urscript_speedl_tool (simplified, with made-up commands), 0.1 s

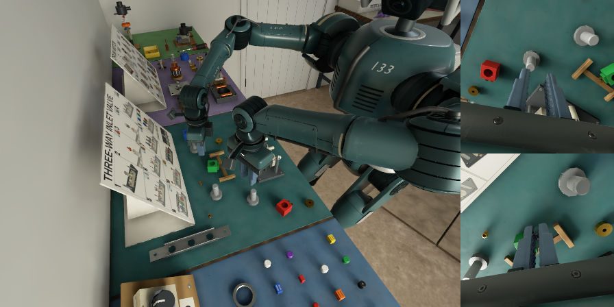R -113 558 565, 0 100 0, 10 0 100, 7. L 36 496 397, 0 100 1, -66 0 75, 22. Base. Camera 617, -2 71 70, 100 3 0

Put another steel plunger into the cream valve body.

right: speedl(in_tool([-0.251, 0.011, -0.072, 0.01, 0.01, -0.80]), a=5)
right: rq_move(245)
left: speedl(in_tool([0.101, -0.130, -0.025, -0.01, -0.02, -0.76]), a=5)
left: rq_move(205)
set_base([0.000, 0.000, 0.00])
